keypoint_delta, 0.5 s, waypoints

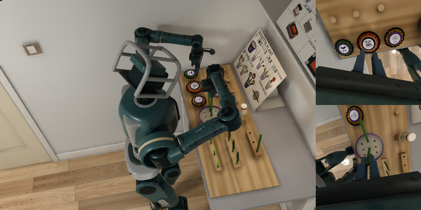R 142 1325 1161, -1 99 17, 100 0 9, 7. L 88 1408 1441, 0 100 0, -29 0 -96, 18. Base. Camera 1609, -8 76 64, 99 10 0

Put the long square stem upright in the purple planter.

R500506499490501500512501502 B500500500
